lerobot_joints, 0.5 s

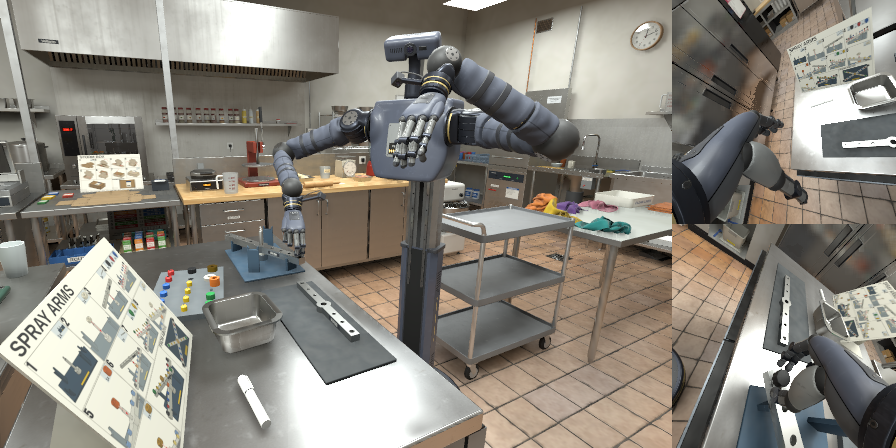R joints 35 68 -69 119 51 -38 11, 414 -220 986, 0 -2 -100, 70 71 -1, 32, tips 15 23 124, 24 70 125, 6 71 125, -10 42 64, -21 39 58. L joints 80 49 -52 108 62 -97 47, 563 237 1327, 0 0 -100, -100 0 0, 96, tips 15 12 123, 21 -106 124, 4 -106 125, -13 -107 122, -28 -104 102. Torso joints 891. Base. Camera 1281 565 1392, -78 -57 -26, -59 81 1
{"right_j1.pos": 35.3, "right_j2.pos": 67.9, "right_j3.pos": -68.8, "right_j4.pos": 119.1, "right_j5.pos": 50.7, "right_j6.pos": -37.8, "right_j7.pos": 10.8, "right_grip.pos": 34, "right_thumb_x.pos": 15.1, "right_thumb_y.pos": 23.0, "right_thumb_z.pos": 124.2, "right_index_x.pos": 23.7, "right_index_y.pos": 70.3, "right_index_z.pos": 125.4, "right_middle_x.pos": 6.2, "right_middle_y.pos": 70.5, "right_middle_z.pos": 124.8, "right_ring_x.pos": -10.0, "right_ring_y.pos": 41.5, "right_ring_z.pos": 64.1, "right_little_x.pos": -21.4, "right_little_y.pos": 38.6, "right_little_z.pos": 58.5, "left_j1.pos": 79.8, "left_j2.pos": 49.1, "left_j3.pos": -52.2, "left_j4.pos": 107.7, "left_j5.pos": 62.1, "left_j6.pos": -97.2, "left_j7.pos": 46.7, "left_grip.pos": 100, "left_thumb_x.pos": 15.1, "left_thumb_y.pos": 12.0, "left_thumb_z.pos": 123.1, "left_index_x.pos": 21.1, "left_index_y.pos": -105.7, "left_index_z.pos": 124.2, "left_middle_x.pos": 4.0, "left_middle_y.pos": -106.2, "left_middle_z.pos": 125.3, "left_ring_x.pos": -12.5, "left_ring_y.pos": -106.9, "left_ring_z.pos": 121.5, "left_little_x.pos": -28.1, "left_little_y.pos": -104.4, "left_little_z.pos": 102.2, "t1.pos": 891.3, "forward.pos": 0.0, "left.pos": 0.0, "turn_left.pos": 0.0}

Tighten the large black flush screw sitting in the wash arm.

{"right_j1.pos": 46.4, "right_j2.pos": 62.9, "right_j3.pos": -73.4, "right_j4.pos": 104.4, "right_j5.pos": 98.5, "right_j6.pos": -50.0, "right_j7.pos": -60.6, "right_grip.pos": 34, "right_thumb_x.pos": 15.1, "right_thumb_y.pos": 22.8, "right_thumb_z.pos": 124.2, "right_index_x.pos": 23.6, "right_index_y.pos": 70.1, "right_index_z.pos": 125.3, "right_middle_x.pos": 6.1, "right_middle_y.pos": 70.4, "right_middle_z.pos": 124.8, "right_ring_x.pos": -9.9, "right_ring_y.pos": 40.3, "right_ring_z.pos": 66.1, "right_little_x.pos": -21.1, "right_little_y.pos": 38.6, "right_little_z.pos": 58.9, "left_j1.pos": 79.8, "left_j2.pos": 49.1, "left_j3.pos": -52.2, "left_j4.pos": 107.6, "left_j5.pos": 62.2, "left_j6.pos": -97.2, "left_j7.pos": 46.7, "left_grip.pos": 100, "left_thumb_x.pos": 15.1, "left_thumb_y.pos": 12.0, "left_thumb_z.pos": 123.1, "left_index_x.pos": 21.1, "left_index_y.pos": -105.7, "left_index_z.pos": 124.2, "left_middle_x.pos": 4.0, "left_middle_y.pos": -106.2, "left_middle_z.pos": 125.3, "left_ring_x.pos": -12.5, "left_ring_y.pos": -106.9, "left_ring_z.pos": 121.5, "left_little_x.pos": -28.1, "left_little_y.pos": -104.4, "left_little_z.pos": 102.2, "t1.pos": 891.3, "forward.pos": 0.0, "left.pos": 0.0, "turn_left.pos": 0.0}
